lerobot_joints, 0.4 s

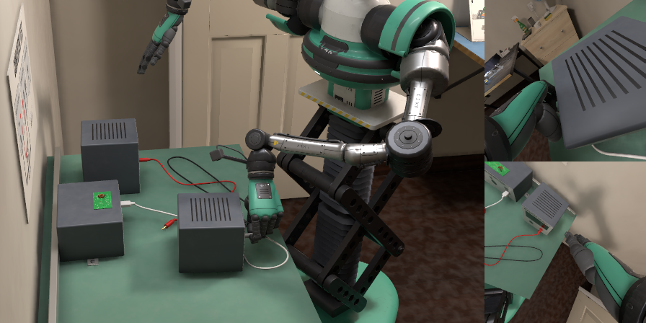R joints 100 85 -82 128 -94 97 -109, 358 -305 1056, -37 20 -91, 79 -45 -42, 30, tips 55 104 74, 27 143 97, 5 153 102, -18 145 97, -40 123 85. L joints 57 37 -78 100 26 -102 125, 487 176 816, 8 -4 -100, -45 -89 0, 0, tips 17 -36 106, 19 -55 108, 7 -45 63, -10 -43 57, -22 -41 51. Torso joints 286. Base. Camera 1313 1096 1710, -57 -66 -49, -78 63 5
{"right_j1.pos": 99.6, "right_j2.pos": 85.2, "right_j3.pos": -81.9, "right_j4.pos": 127.7, "right_j5.pos": -93.6, "right_j6.pos": 96.8, "right_j7.pos": -108.7, "right_grip.pos": 31, "right_thumb_x.pos": 55.5, "right_thumb_y.pos": 103.7, "right_thumb_z.pos": 74.2, "right_index_x.pos": 26.8, "right_index_y.pos": 143.4, "right_index_z.pos": 96.9, "right_middle_x.pos": 4.7, "right_middle_y.pos": 153.0, "right_middle_z.pos": 102.2, "right_ring_x.pos": -17.8, "right_ring_y.pos": 145.1, "right_ring_z.pos": 97.3, "right_little_x.pos": -39.9, "right_little_y.pos": 122.9, "right_little_z.pos": 85.1, "left_j1.pos": 57.2, "left_j2.pos": 36.5, "left_j3.pos": -78.2, "left_j4.pos": 100.1, "left_j5.pos": 25.8, "left_j6.pos": -101.8, "left_j7.pos": 125.4, "left_grip.pos": 0, "left_thumb_x.pos": 17.0, "left_thumb_y.pos": -35.8, "left_thumb_z.pos": 105.9, "left_index_x.pos": 18.7, "left_index_y.pos": -54.8, "left_index_z.pos": 108.2, "left_middle_x.pos": 6.6, "left_middle_y.pos": -45.2, "left_middle_z.pos": 63.1, "left_ring_x.pos": -10.0, "left_ring_y.pos": -42.9, "left_ring_z.pos": 56.9, "left_little_x.pos": -22.1, "left_little_y.pos": -41.5, "left_little_z.pos": 51.5, "t1.pos": 286.3, "forward.pos": 0.0, "left.pos": 0.0, "turn_left.pos": 0.0}

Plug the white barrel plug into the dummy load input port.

{"right_j1.pos": 99.5, "right_j2.pos": 85.0, "right_j3.pos": -82.1, "right_j4.pos": 127.2, "right_j5.pos": -93.7, "right_j6.pos": 96.6, "right_j7.pos": -109.0, "right_grip.pos": 31, "right_thumb_x.pos": 56.0, "right_thumb_y.pos": 103.7, "right_thumb_z.pos": 74.7, "right_index_x.pos": 26.7, "right_index_y.pos": 143.2, "right_index_z.pos": 97.0, "right_middle_x.pos": 4.8, "right_middle_y.pos": 152.4, "right_middle_z.pos": 102.9, "right_ring_x.pos": -17.3, "right_ring_y.pos": 144.3, "right_ring_z.pos": 98.2, "right_little_x.pos": -40.0, "right_little_y.pos": 122.9, "right_little_z.pos": 85.1, "left_j1.pos": 57.9, "left_j2.pos": 34.5, "left_j3.pos": -78.0, "left_j4.pos": 96.7, "left_j5.pos": 25.7, "left_j6.pos": -100.8, "left_j7.pos": 124.3, "left_grip.pos": 0, "left_thumb_x.pos": 22.2, "left_thumb_y.pos": -57.6, "left_thumb_z.pos": 93.0, "left_index_x.pos": 24.0, "left_index_y.pos": -34.9, "left_index_z.pos": 92.5, "left_middle_x.pos": 6.6, "left_middle_y.pos": -45.2, "left_middle_z.pos": 63.3, "left_ring_x.pos": -10.0, "left_ring_y.pos": -42.9, "left_ring_z.pos": 55.7, "left_little_x.pos": -22.1, "left_little_y.pos": -41.5, "left_little_z.pos": 50.5, "t1.pos": 286.3, "forward.pos": -0.2, "left.pos": 0.1, "turn_left.pos": 0.0}
